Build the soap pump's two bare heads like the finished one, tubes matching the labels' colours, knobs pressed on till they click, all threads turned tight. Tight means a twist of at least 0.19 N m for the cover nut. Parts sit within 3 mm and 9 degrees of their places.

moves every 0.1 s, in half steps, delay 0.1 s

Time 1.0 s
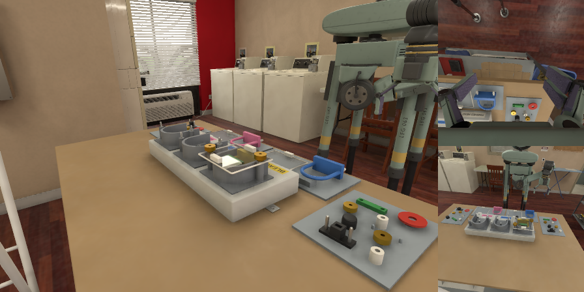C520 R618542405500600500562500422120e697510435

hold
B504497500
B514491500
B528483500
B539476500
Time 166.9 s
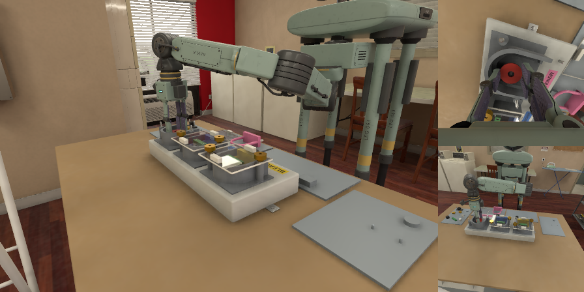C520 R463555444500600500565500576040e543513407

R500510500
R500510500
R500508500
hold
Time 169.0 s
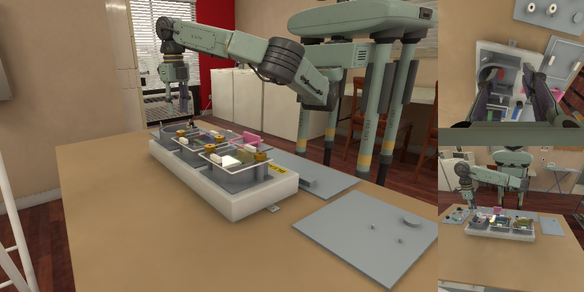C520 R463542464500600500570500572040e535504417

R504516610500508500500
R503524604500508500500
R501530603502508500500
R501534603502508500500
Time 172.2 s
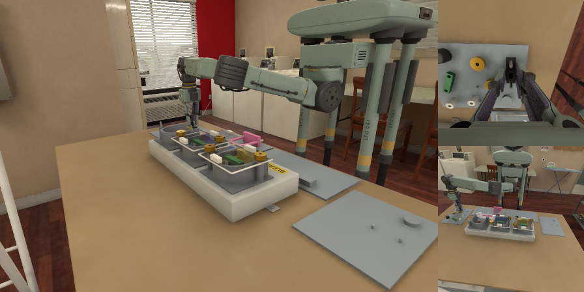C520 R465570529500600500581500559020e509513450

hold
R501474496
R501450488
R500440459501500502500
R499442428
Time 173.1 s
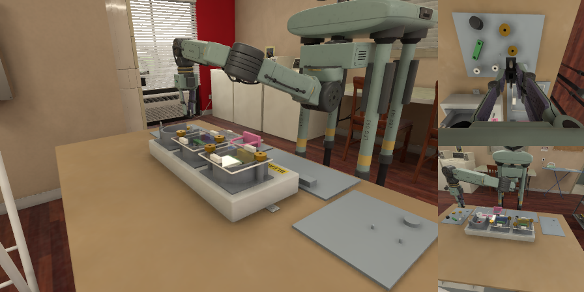C520 R464551504499600501581500558019e519506434

R498458399
R499456397
R499462397500502500500
R498466392
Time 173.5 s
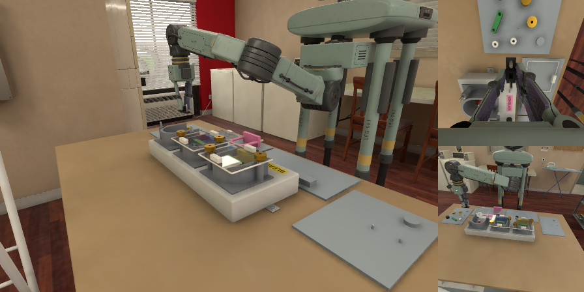C520 R464541479499600501582500557019e529504422

R497478394
R496488392498500500500
R497496388
R499502395
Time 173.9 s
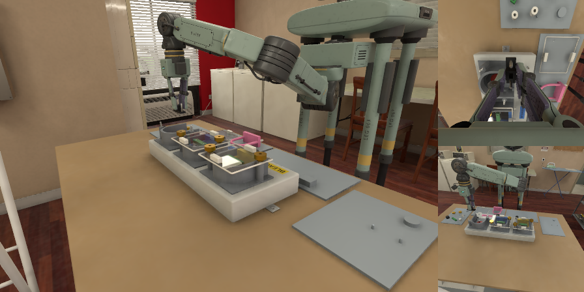C520 R463538458500600501582500557019e538505414

R499518411
R498534434
R498540465498502500500
R500536490
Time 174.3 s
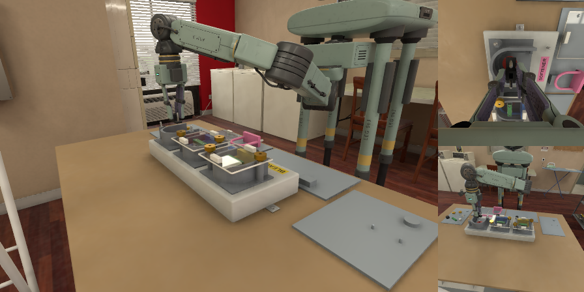C520 R463545443500600501582500557019e542509409

R500526502
R500520502
R500512500
hold
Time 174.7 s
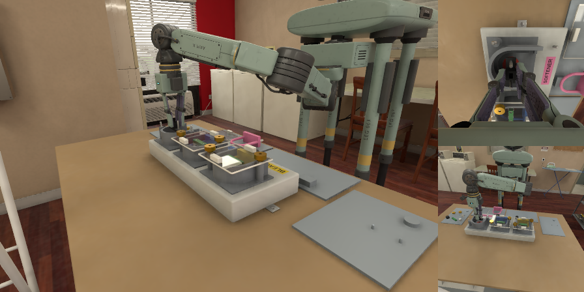C520 R463549443500600500582500557019e543511408

hold
hold
R500504500
R500508500
R500512500
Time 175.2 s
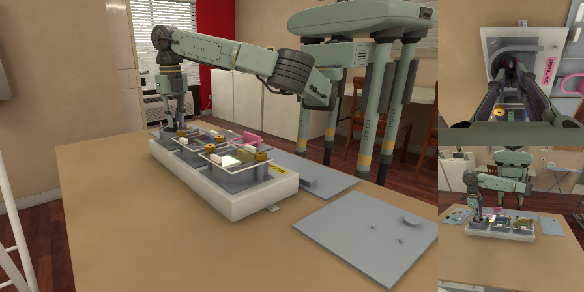C520 R463550443500600500582500557019e543512407

R500510500
R500510500
R500510500
R500510500
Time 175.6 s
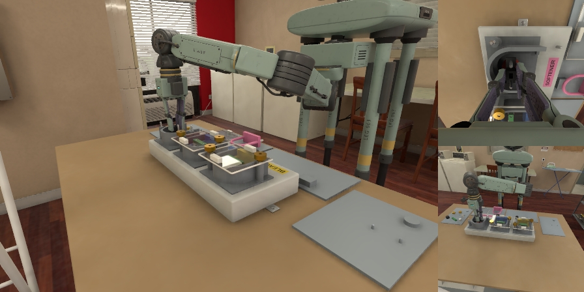C520 R463552443500600500582500557019e543513407

R500510500
R500510500
R500510500
R500510500
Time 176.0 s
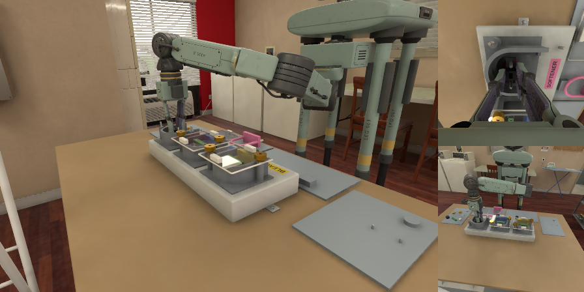C520 R463554443500600500582500557019e543514406

R500512500
R500512500
R500510500
hold
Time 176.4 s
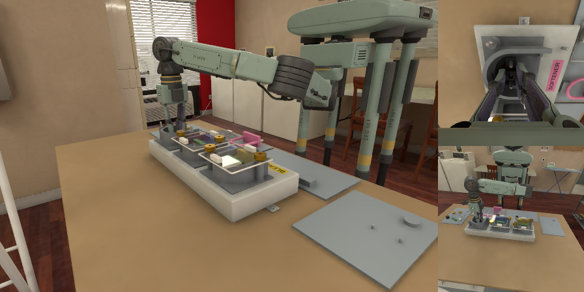C520 R463557443500600500582500557019e543515406

hold
hold
R500500500500500500510
R500500500500500500507
hold
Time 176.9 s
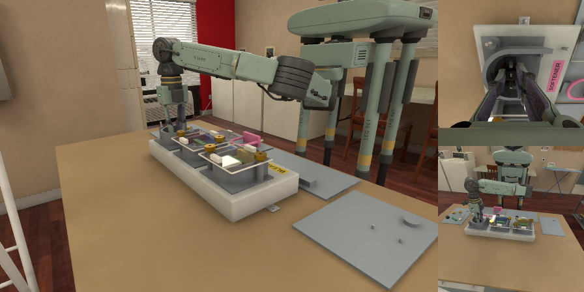C520 R463557443500600500582500557021e543515406

hold
hold
hold
R500480500
R502456500
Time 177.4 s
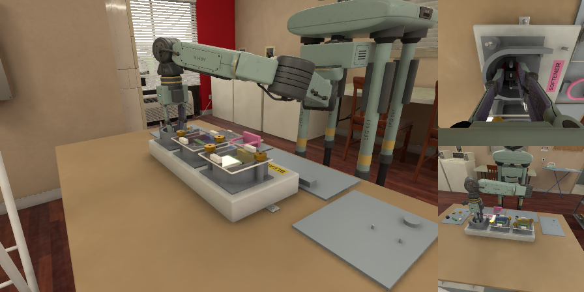C520 R463557443500600500582500557027e543514406

R507440504
R517436506
R546452515
R576472525
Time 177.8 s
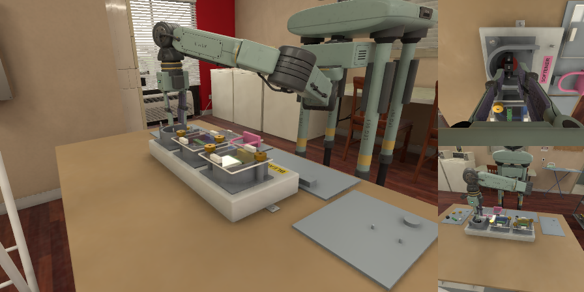C520 R468543445500600500582500557027e546508407

R592492529e552500472
R595502532
R595512534
R595522532
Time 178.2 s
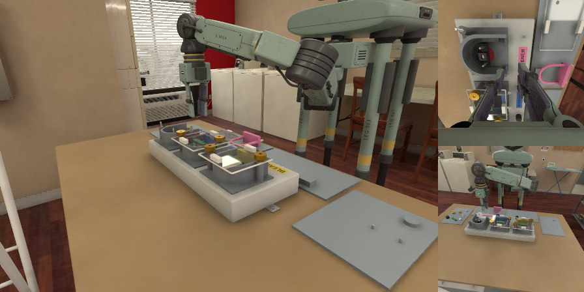C520 R488543452499600500582501557027e558508400

R591530531
R589536530
R587542530
R587542530
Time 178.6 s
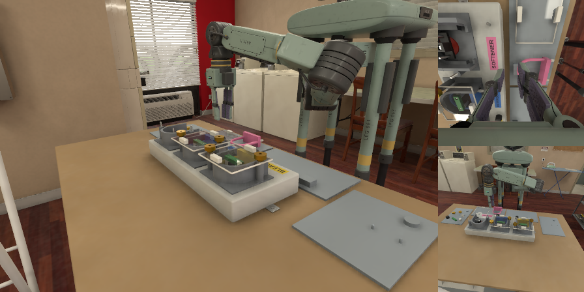C520 R508550458499600500582501557027e570511396

R585542529
R582540528
R565532522
R544520515
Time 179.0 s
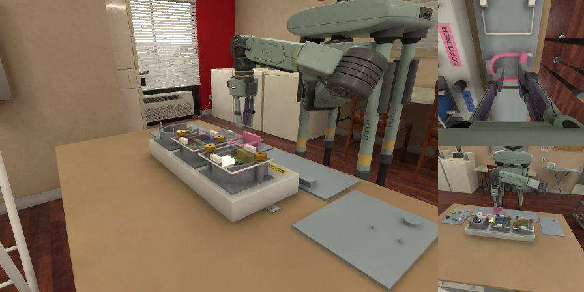C520 R523558463499600500582501557027e579514393

R521510507
R505504503
hold
hold
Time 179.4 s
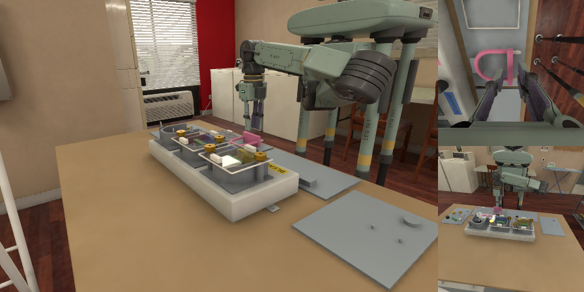C520 R527560465500600500582500557027e580515393

R499520498
R497538497
R498540500
R500530500
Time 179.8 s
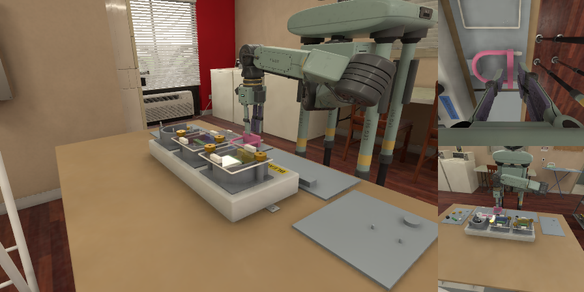C520 R527565464500600500582500557027e580518392

R500518500
hold
hold
R500498500500500500480
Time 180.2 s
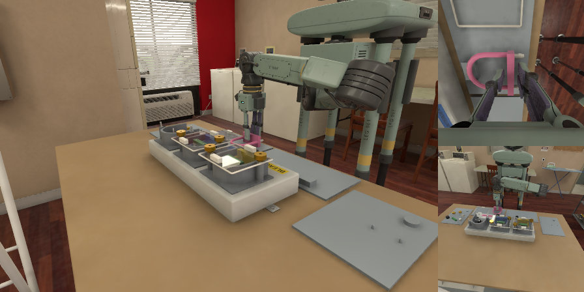C520 R527568464500600500582500557027e580519392

hold
hold
hold
hold
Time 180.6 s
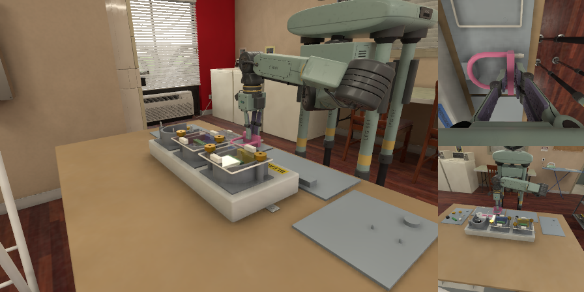C520 R527568464500600500582500557012e580519392

hold
hold
hold
hold
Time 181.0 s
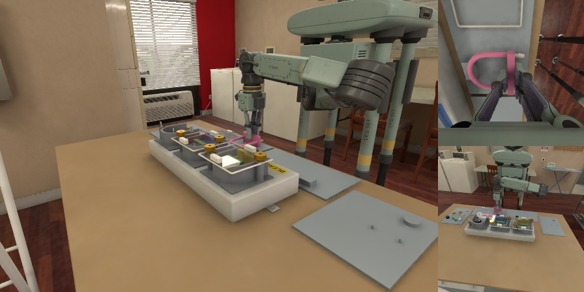C520 R527568464500600500582500557011e580519392

hold
R498476500
R494450499
R479430495
R459418490
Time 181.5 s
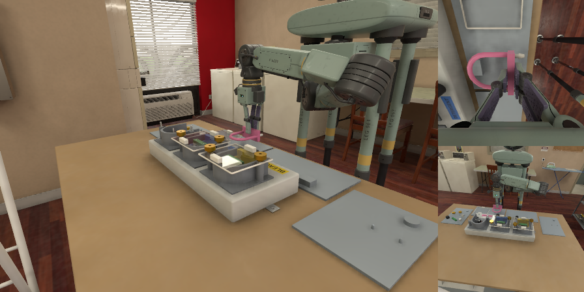C520 R523556463500600501582500557011e579514393

R440420485
R429426480498500500500
R419436478
R411444476
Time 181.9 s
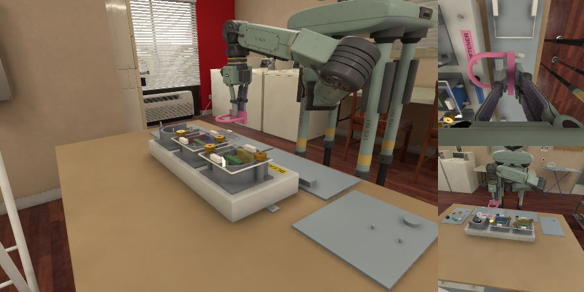C520 R510542460501600500582499557011e570506397

R403460474
R400476473
R396490472
R398500473
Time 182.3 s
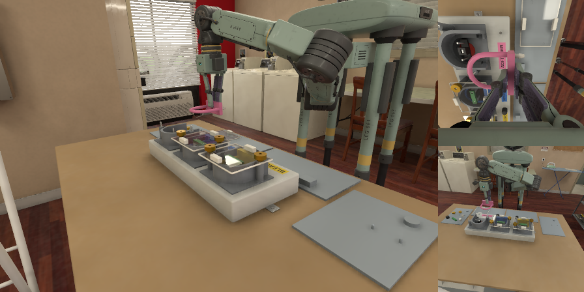C520 R485536454501600500582499557011e557503403

R409510476
R425520479
R455528489
R483530496
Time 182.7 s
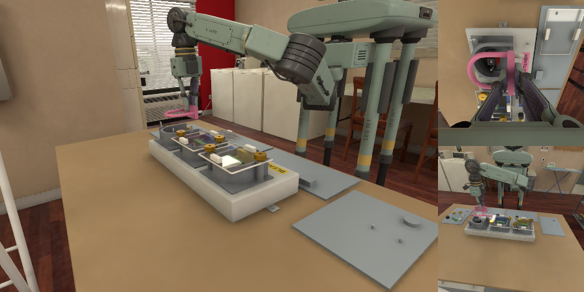C520 R472540450501600500582500557011e547505407

R498526500
R502522500
hold
R500504500
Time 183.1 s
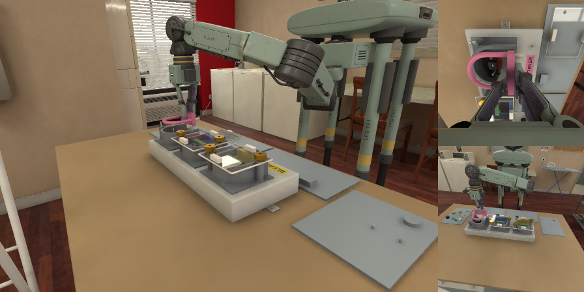C520 R472543450500600500582500557011e547507406

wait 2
R500502500
R500506500
R500510500
R500512500
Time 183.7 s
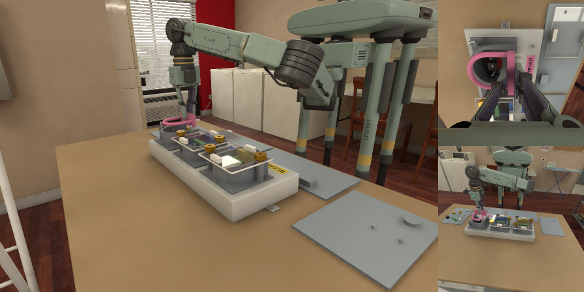C520 R472545450500600500582500557011e547508406

R500512500
R500510500
R500510500
R500510500
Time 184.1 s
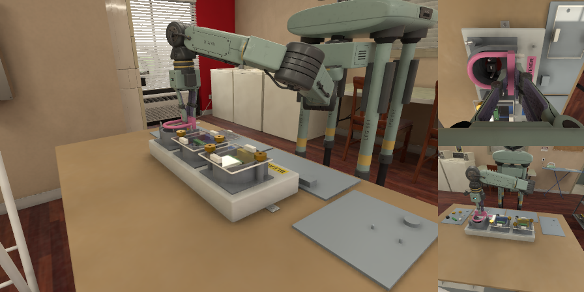C520 R472547450500600500582500557011e547509405

R500510500
R500510500
R500510500
R502510500
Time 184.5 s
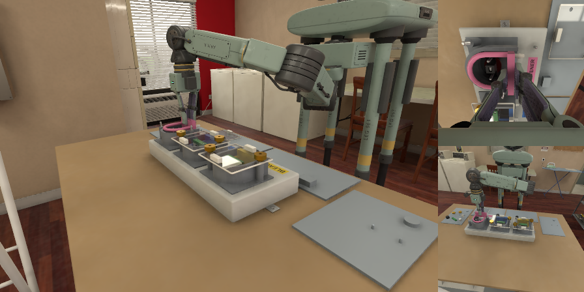C520 R472550450500600500582500557011e548510405

R502512500
R500512500
R498510500
R500510500
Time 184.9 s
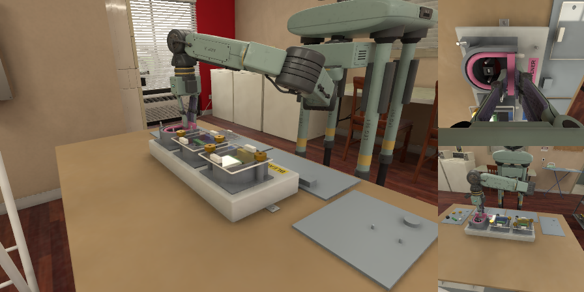C520 R472552450500600500582500557011e548511405

R500510500
R500510500e499510498
R500510500e497514497
R500510500e499510498
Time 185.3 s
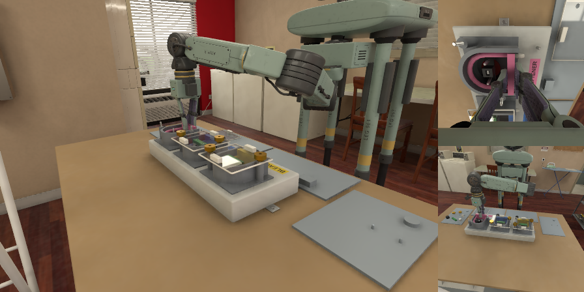C520 R472554450500600500582500557011e547513404

R500508500
R500504500
hold
hold
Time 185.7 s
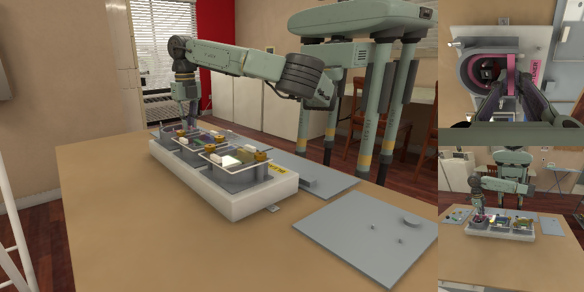C520 R472555450500600500582500557011e548514404

R500502500500500500510
R500502500500500500509
hold
hold
hold
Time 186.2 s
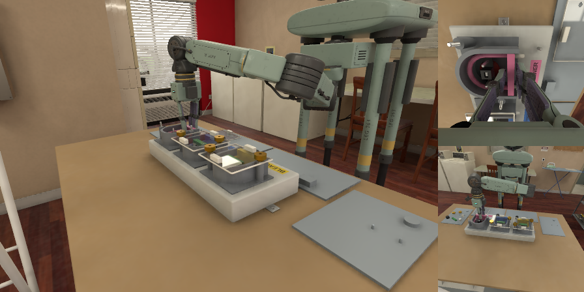C520 R472556450500600500582500557020e548514404

hold
R500478500
R497454503
R489438518500506498500
R481436534500510498507
